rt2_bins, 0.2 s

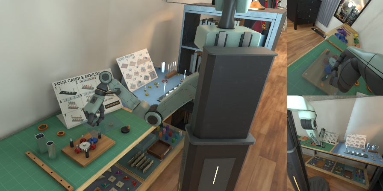R 160 556 119, -3 -3 -100, -81 59 1, 5, tips 23 38 128, 24 70 130, 8 54 76, -13 51 67. Base. Camera -801 357 821, 88 -5 -47, -4 -100 3

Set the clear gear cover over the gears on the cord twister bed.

0 108 145 131 127 128 148 255 128 128 128 128 128 128 128 128 128 128 128 128 128 128 128
